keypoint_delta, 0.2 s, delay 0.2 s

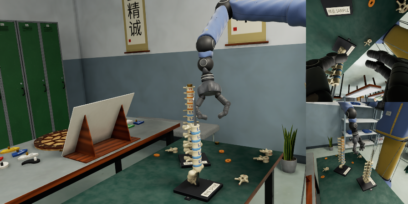R 256 328 1265, 3 94 -34, 99 -7 -10, 48, tips 0 -36 159, 15 34 160, -15 34 160. Base. Camera 596, -1 18 98, 100 7 0

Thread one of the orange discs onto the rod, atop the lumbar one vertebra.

R550555540473498520471499478t500500500i500501501m500499500 B500500500
